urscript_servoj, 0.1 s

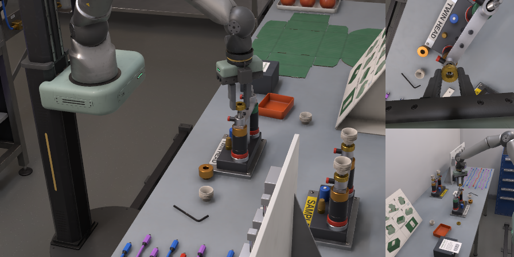R joints 42 37 30 89 -21 60 -133, 565 -207 211, 0 0 -100, 80 60 0, 28. Torso joints 529. Base. Camera 940 -1644 999, -29 82 -50, 95 31 -4
servoj([0.7398, 0.6382, 0.5308, 1.5590, -0.3589, 1.0394, -2.3287])
rq_move(191)
set_torso([0.529])
set_base([0.000, 0.000, 0.0000])

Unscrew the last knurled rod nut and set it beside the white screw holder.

servoj([0.7206, 0.6276, 0.4982, 1.5107, -0.3253, 1.0837, -2.2087])
rq_move(255)
set_base([0.000, 0.000, -0.0001])
